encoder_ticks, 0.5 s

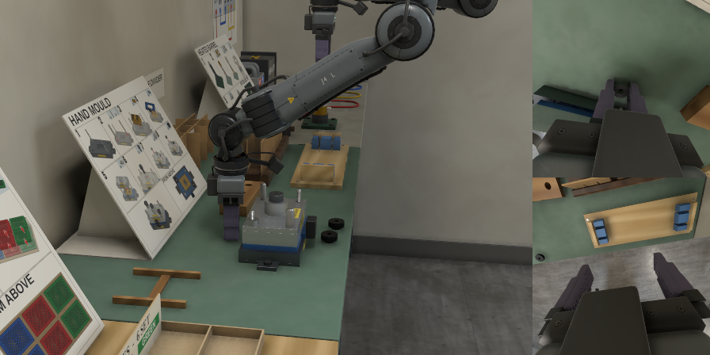R joints -30 7 -12 133 1 -103 12, 250 -200 283, 0 0 -100, 0 -100 0, 94. L joints 2 3 -4 62 -7 -63 19, 392 240 15, 0 0 -100, 16 -99 0, 23. Torso joints 727. Base. Camera 148 1473 536, 13 -94 -31, -99 -14 1
1712,2128,1917,3565,2065,875,2185,94,2072,2082,1999,2750,1970,1329,2269,23,727,0,0,2048

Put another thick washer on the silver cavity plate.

1711,2128,1917,3566,2065,875,2185,94,1990,2076,2021,2970,1949,1188,2276,0,727,0,0,2048
